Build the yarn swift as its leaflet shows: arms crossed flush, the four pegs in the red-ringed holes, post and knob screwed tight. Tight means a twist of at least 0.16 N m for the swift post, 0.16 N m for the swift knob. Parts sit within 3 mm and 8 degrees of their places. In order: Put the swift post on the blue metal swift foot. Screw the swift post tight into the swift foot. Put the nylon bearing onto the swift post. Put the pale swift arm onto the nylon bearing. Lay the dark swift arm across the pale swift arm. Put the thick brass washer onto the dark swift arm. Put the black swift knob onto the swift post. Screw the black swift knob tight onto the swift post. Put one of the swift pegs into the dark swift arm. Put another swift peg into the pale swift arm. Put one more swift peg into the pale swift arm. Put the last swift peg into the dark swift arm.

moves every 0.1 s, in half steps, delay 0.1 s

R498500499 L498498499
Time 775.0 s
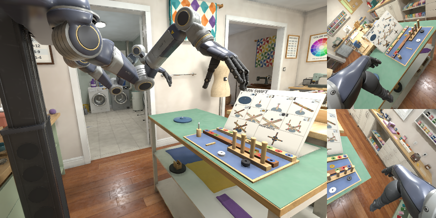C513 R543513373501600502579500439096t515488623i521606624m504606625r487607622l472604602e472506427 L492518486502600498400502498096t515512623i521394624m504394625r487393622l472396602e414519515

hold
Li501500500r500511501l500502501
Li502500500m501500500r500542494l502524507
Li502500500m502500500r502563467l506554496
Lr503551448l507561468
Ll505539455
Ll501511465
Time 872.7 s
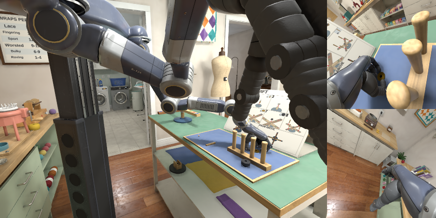C513 R518513276502600500514500401096t515488623i521606624m504606625r487607622l472604602e505506364 L600595414500600499404500528014t517473606i517432607m506457574r490460566l479461560e505541456

Lt501485494i502515493m500500497
Lt501485495i502514494m500500497r500500497l501499497
Lt501485494i503515494m500500497r500500497
Lt501485493i503516493m500500497l500500498
Lt501485493m500500497r500500497l500500498
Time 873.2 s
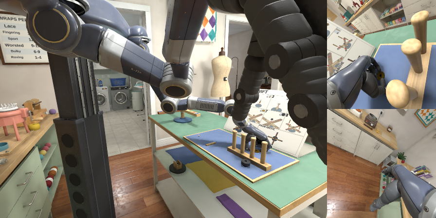C513 R518513276502600500514500401096t515488623i521606624m504606625r487607622l472604602e505506364 L600595414500600499404500528011t518471606i518433607m506456568r490460561l479460555e505541456

Lm501500497l500500498
hold
L496486502t501486494i503515493m500500497r500499498l500499498
L496458502i503514493
L489432519500498496500m500499498l500499498
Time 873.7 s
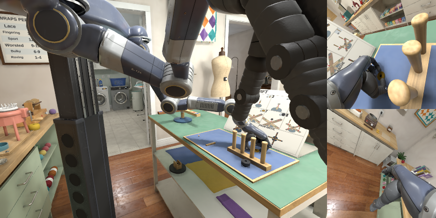C513 R519513276502600500514500401096t515488623i521606624m504606625r487607622l472604602e505506364 L600591414500600499404500528011t518471607i518433607m506456564r490459558l478459552e505541456

L475420548502494492500t500487494i501513494r500499499e470512524
L458430577503492490500m500499499l500499499
L447452601503490488500t500488494i501512494r499499499
L439468615503488486500r499499499
L439472619503488486500r500499499
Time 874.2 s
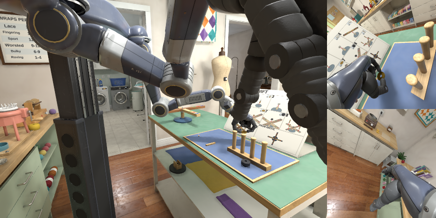C513 R518512276502600501514500401096t515488623i521606624m504606625r487607622l472604602e505506364 L589576436511599502403510520012t518471607i517434607m506455563r490458556l478458551e486548460

L439474617503488486500
L439474617504488484500
L439476619504488484500
L437478618503488486500t500489495i502511495r499499500
L439480619503488488500
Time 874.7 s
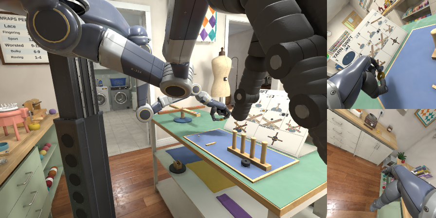C513 R518513276502600501514500401096t515488623i521606624m504606625r487607622l472604602e505506364 L574569468525597507403524510012t518472607i517434607m506455563r490457556l478458551e466551450

L440482620503486490500
L440484620502486497500
L441484618496488507500
L443484619493488512500
L444488622492488514500
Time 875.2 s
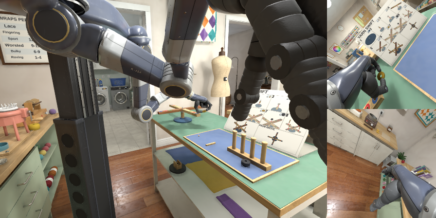C513 R518513276502600501514500401096t515488623i521606624m504606625r487607622l472604602e505506364 L558564500524597508403524498012t518472607i517434607m506455563r489457556l478458551e468551451

L442490621492488514500
L442490621494488515500e529488579
L443490619494488515500
L442492621493486517500
L444494618492486514500
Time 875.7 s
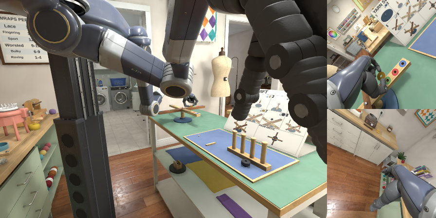C513 R518512276502600500514500401096t515488623i521606624m504606625r487607622l472604602e506506364 L542562533510599503402510485012t518471607i517434607m506455563r489457556l478458551e476547472

L445496612494488515500
L457506586496490511500
L475524548
L489528515
L496514500
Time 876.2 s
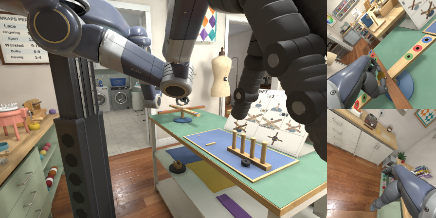C513 R518512277502600500514500401096t515488623i521606624m504606625r487607622l472604602e506506364 L533567552502600499402502478012t518471607i517434607m506455563r489457556l478458551e478542484

hold
L498498499
hold
L498498499499500502500
L501498498499500506500
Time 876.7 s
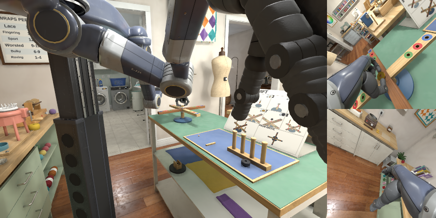C513 R518512277502600500514500401096t515488623i521606624m504606625r487607622l472604602e505506364 L533567552502600499402501478012t518472607i517434607m506455563r489457556l478458551e478542484

L501500498499500506500
L499504497
L498506496
L497508498
L498508499
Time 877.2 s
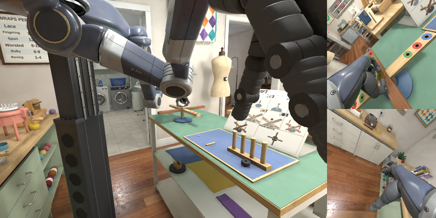C513 R518513276502600500514500401096t515488623i521606624m504606625r487607622l472604602e505506364 L533569552499600499402498478012t518472607i517434607m506455563r489457556l478458551e478541484

L498508499
L498510499
hold
hold
hold
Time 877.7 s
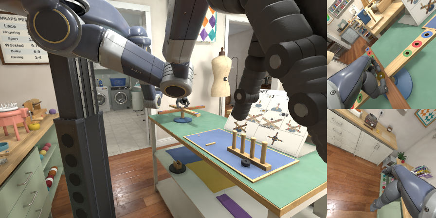C513 R519512277502600500514500401096t515488623i521606624m504606625r487607622l472604602e505506364 L533570552499600498402499478012t518472607i517434607m506455563r489457556l478458551e478542484

L498504499
L497508498
L497508498
L498508499499500502500
hold
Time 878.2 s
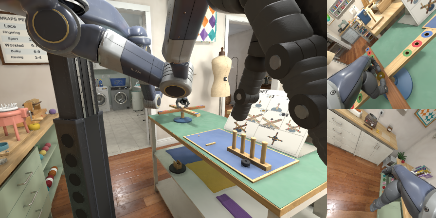C513 R518513276502600501514500401096t515488623i521606624m504606625r487607622l472604602e505506364 L533570552499600499402499478012t518472606i517434607m506455563r489457556l478458551e478542484

hold
L497502498t499488495i502511495
L497498498
L497496498
L497494498
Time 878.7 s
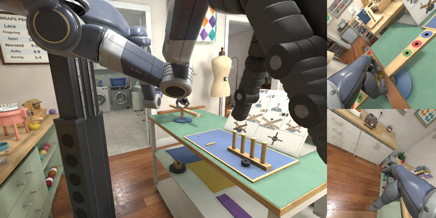C513 R519513277502600500514500401096t515488623i521606624m504606625r487607622l472604602e505506364 L533570552498600498402498478012t517472606i517434607m506455563r489457556l478458551e478542484

hold
hold
L498500499
L498504499
L499506497
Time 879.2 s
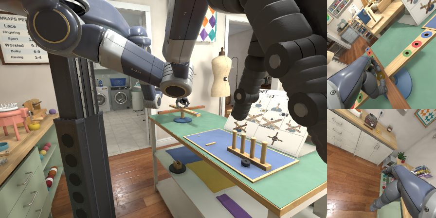C513 R518512276502600500514500401096t515488623i521606624m504606625r487607622l472604602e505506364 L533570552498600499402498478012t517472606i517434607m506455563r489457556l478458551e478542484

L497506498
hold
L498500499
hold
hold
Lt501491497i502508497
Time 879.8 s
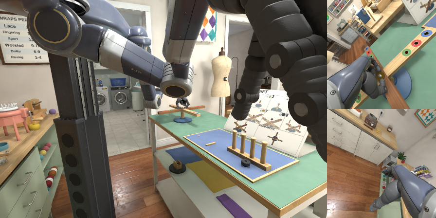C513 R519512276502600500514500401096t515488623i521606624m504606625r487607622l472604602e505506364 L533571552498600498402498478012t516472606i517434607m506455563r489457556l478458551e478542483

Lt500497499i500503499
Lt500501500i500499500
Lt499503500i499498500
Lt500504501i500496500
Lt499509501i499492500m500501503r500502502l500501502
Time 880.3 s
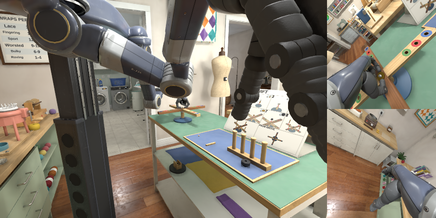C513 R518512276502600500514500401096t515488623i521606624m504606625r487607622l472604602e505506364 L533571552498600498402498478016t516474606i517432607m506455563r489457556l478458551e478542483

Lt500509500i499491500m500501506r500503504l501502503
Lt499507500m500500507r500502507l501502506
Lt500504500m500500506l501501503
Lm500500505r500500504
Lm500501504l500500502
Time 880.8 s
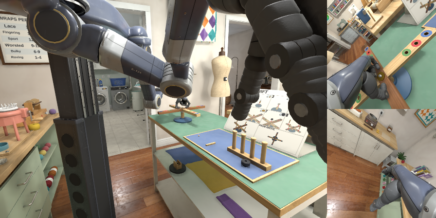C513 R518512276502600500514500401096t515488623i521606624m504606625r487607622l472604602e505506364 L533571552498600498402498478029t516484607i516423607m506456571r490460563l478460556e478542483

Lr500500502
L498494499r500500502
L498480499l500500502
L497466498
L497456498l501500501
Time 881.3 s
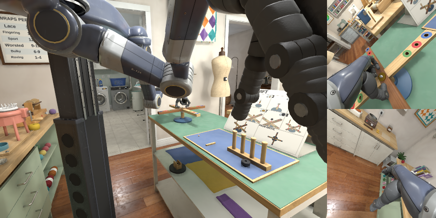C513 R519512276502600500514500401096t515488623i521606624m504606625r487607622l472604602e505506364 L533568552498600499402498478029t516484607i516423607m506457574r490460566l478461559e478541484

L498456499
L498472499
hold
hold
hold
Lt500500501i500499502m500500501
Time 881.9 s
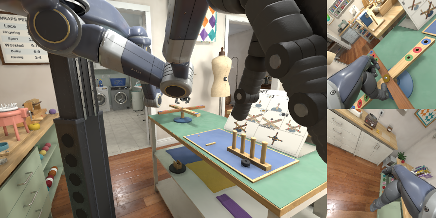C513 R518512276502600500514500401096t515488623i521606624m504606625r487607622l472604602e505506364 L533562552498600498402498478029t516484607i516423607m506457574r490460566l479460559e479540486

Lt501504508i500493511m499499512
Lt502513515i502482517m499490532
Lt499522515i505475513m499462547
Lt498523508i505483506m501440538
Lt499514501i503492500m501448518
Lt500507499i504498500m501471502
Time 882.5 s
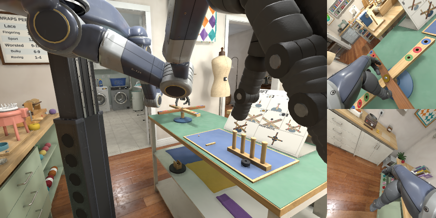C513 R518512276502600500514500401096t515488623i521606624m504606625r487607622l472604602e505506364 L533562552498600498402498478090t515509624i521395625m506411626r490460566l479460559e479540486

Lt500502499
Lm500497499
L501492487501504498500t499489502i500509501m500508500
L507484467502508497500t500484502i500514501m500512500
L520482438504516493500i500513500m500512500
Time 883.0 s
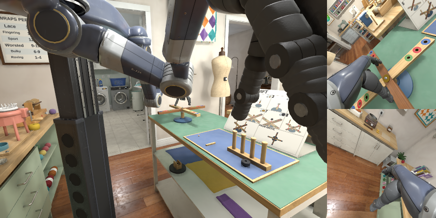C513 R518512277502600500514500401096t515488623i521606624m504606625r487607622l472604602e505506364 L533561550499600499402499480093t515507624i524401626m506399625r490460566l479460559e479541485

L531484405505526491500i500510500m500512500e488524456
L536488385506534490500i500511500m500512500
L537490379507536488500t500499498i500505500m500511500
L540490378507536488500t500493499i500504500m500505500
L540490378506536490500t500499500i500502500
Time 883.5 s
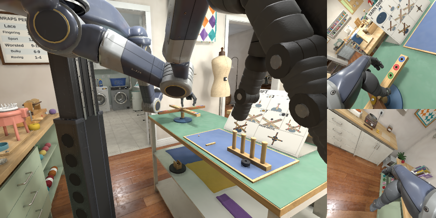C513 R518513276502600500514500401096t515488623i521606624m504606625r487607622l472604602e505506364 L543558523509600504401508507063t515495625i524417625m506417625r490460566l479460559e476548470

L540490378506534490500t500489500i500509500m500506499r500500499l500500499
L540490378505534487500t500496500i500502500m500501500r501500500l500501500
L537490379505536487500
L536492378507536488500r500500501
L534492377507536488500
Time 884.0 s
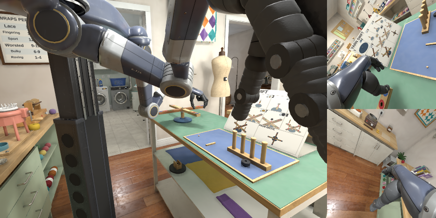C513 R518513276502600500514500401096t515488623i521606624m504606625r487607622l472604602e505506364 L555555490521598506410517540052t515487625i524420626m506419625r491460566l479461559e473551459

L531494377505534487500
L530494376506536490500
L526496374507538495500
L523496375507540500500
L522498377507542504500e537492533
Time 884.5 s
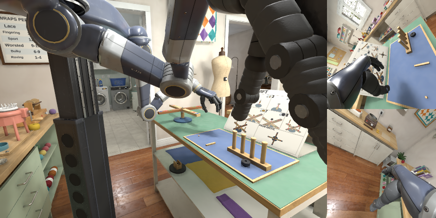C513 R518513276502600500514500401096t515488623i521606624m504606625r487607622l472604602e505506364 L564554455530595504431519569053t516487625i524420626m506419625r490460566l479461559e473551457

L521500376508544507500
L516502375508544507500
L514502372506544506500
L512502371507544504500
L511502373509544505500
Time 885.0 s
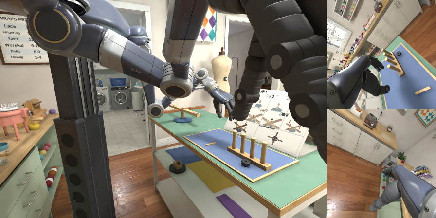C513 R519513276502600500514500401096t515488623i521606624m504606625r487607622l472604602e505506364 L570555421525597500464509593053t516488625i524420626m506419625r490460566l479461559e491546464

L511502373508542507500
L510512381506540506500
L509532397506538506500
L507556428505526503500
L503578463500512500500
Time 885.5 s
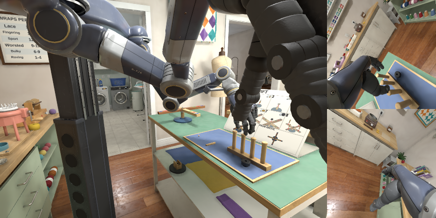C513 R519513276502600500514500401096t515488623i521606624m504606625r487607622l472604602e505506364 L573560389519598500500500600053t515488625i524420626m506419625r490460566l479461559e510537458

L500586488e481512496
L497580501
L500556504
L499526502
hold
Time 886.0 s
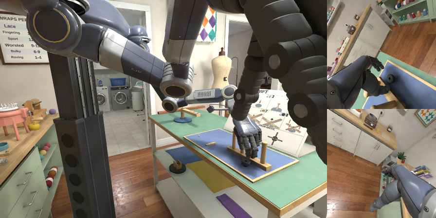C513 R518513276502600500514500401096t515488623i521606624m504606625r487607622l472604602e505506364 L573579387519598499503500600053t515488625i524420626m506419625r490460566l479461559e506540457

hold
hold
hold
hold
L498500503
hold
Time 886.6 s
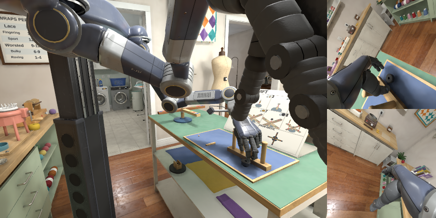C513 R518513276502600500514500401096t515488623i521606624m504606625r487607622l472604602e505506364 L573579387519598499503501600053t515488625i524420626m506419625r490460566l479461559e506540457

hold
hold
L500520500t500491500i500508500m500508500
L500538500503498499500t500488500i500512500m500512500
L498540499t500488500i500512500m500512500
L498532499500500500500t500490500i500506500m500505500
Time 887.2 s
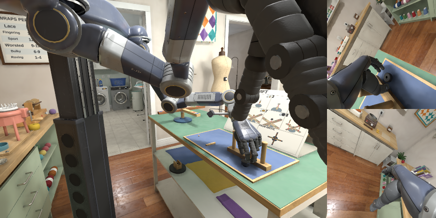C513 R518513276502600500514500401096t515488623i521606624m504606625r487607622l472604602e505506364 L574585387519598500502499600035t515479625i524429626m506428625r490460566l479461559e505541457

L497518501t499496500i500505500m500505500
Lt500497499i500503499m500502499
Lt501487496i499509498m500507498r500500498l500499498
Lt503477492i498512496m500511495r500500497l501500497
Lt502479494i498511497m500509497l501499497
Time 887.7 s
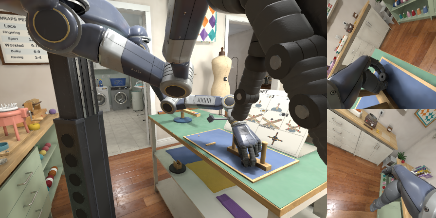C513 R518513276502600500514500401096t515488623i521606624m504606625r487607622l472604602e505506364 L573588387519598500503500600025t515474624i524433625m506433625r490460565l479461558e505541456

Li498512497m500510497r500500497l501499497
L498494499t502482495r500500497
L498468499i499511497m499509497l500500498
L499436502t502484495i499510497m499508497r500500497l500500498
L499408502t501486496i499509497m500507497l500500498
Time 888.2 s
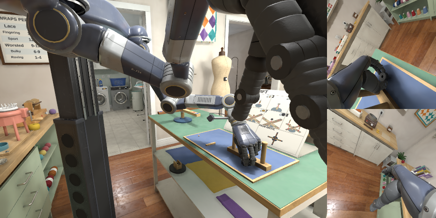C513 R518513276502600501514500401096t515488623i521606624m504606625r487607622l472604602e505506364 L574584387519598500503500600024t516473624i524434625m506434625r490460561l479460554e506540457

L497392501t501487497i499508498m500506498r500499497l500499498
L497390510l500499498
L497404521498496499500r500499498e525480517
L495432536494474499500r500499498l500499499
L492460553488448497500
